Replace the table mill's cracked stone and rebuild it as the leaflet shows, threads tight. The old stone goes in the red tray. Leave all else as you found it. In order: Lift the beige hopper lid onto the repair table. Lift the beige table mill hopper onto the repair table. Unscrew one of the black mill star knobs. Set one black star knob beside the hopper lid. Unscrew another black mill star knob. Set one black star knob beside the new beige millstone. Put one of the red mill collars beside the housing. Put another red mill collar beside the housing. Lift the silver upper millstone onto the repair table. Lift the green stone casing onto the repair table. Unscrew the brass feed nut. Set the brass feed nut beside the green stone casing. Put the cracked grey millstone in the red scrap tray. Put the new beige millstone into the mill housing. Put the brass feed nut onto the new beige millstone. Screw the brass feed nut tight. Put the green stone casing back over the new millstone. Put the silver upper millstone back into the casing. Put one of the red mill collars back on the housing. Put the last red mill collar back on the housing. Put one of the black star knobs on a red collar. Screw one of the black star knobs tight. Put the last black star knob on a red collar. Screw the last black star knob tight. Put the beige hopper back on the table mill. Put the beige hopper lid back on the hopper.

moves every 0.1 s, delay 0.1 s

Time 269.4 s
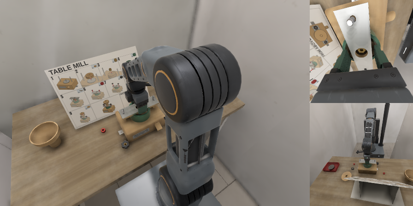C549 R482626359500600500551500414063e515534292

R516467504500490500500
R528481508500475499500
R537495511500464499500
R539504511500458499500
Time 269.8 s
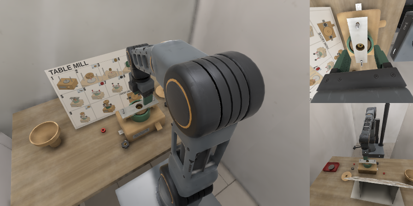C549 R491615362500600500571500430063e519534288

R540508510500455499500
R540509511499454499500
R540509511499454499500
R540509511500454499500
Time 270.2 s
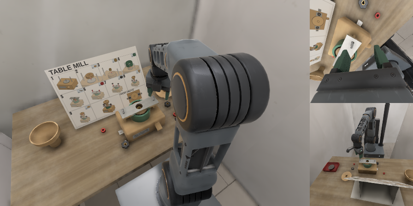C549 R508618366500600500599500490063e520534290

R538513510500457500500
R535520510500463500500
R526528508500475499500
R515535504500489499500
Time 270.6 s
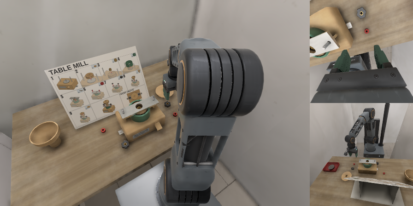C549 R524625371499600500588501547063e522535298

R507539502
R502539501
R500538500
R499536500
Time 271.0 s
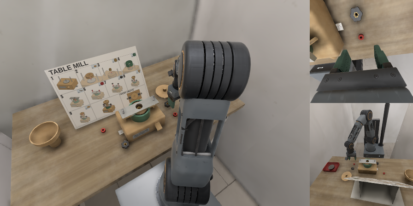C549 R526641372500600499585501552063e523538308

R500532499
R500524500
R500514500
hold
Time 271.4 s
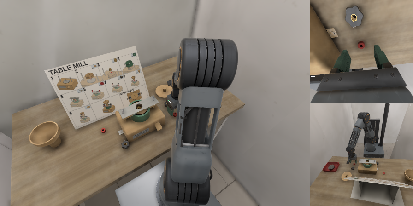C549 R526654372500600499586500552063e523541315

hold
hold
R500500500
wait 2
R500510500500500500477
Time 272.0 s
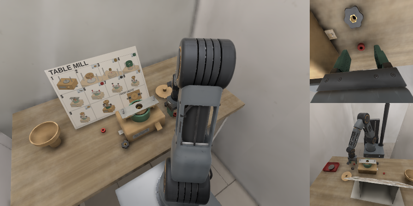C549 R526654372500600500586500552063e523541315

R500518500
R500519500
R500514500
R500508500
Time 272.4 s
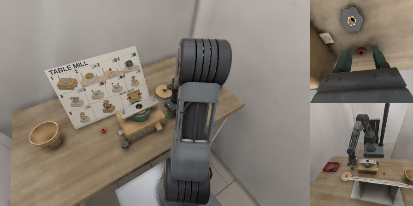C549 R526662372500600499586500552043e523544321

hold
hold
hold
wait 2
R500500500501500500460
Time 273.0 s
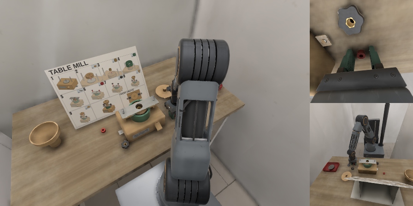C549 R526662372500600500586500552040e523545321

hold
R500500499500500500500
hold
R500500500
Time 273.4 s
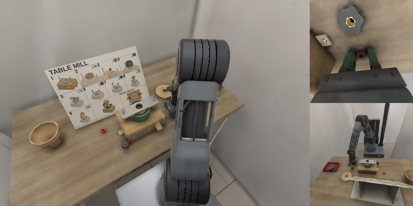C549 R526662371500600500586500552025e523545321

hold
hold
hold
R500495500
R500486500
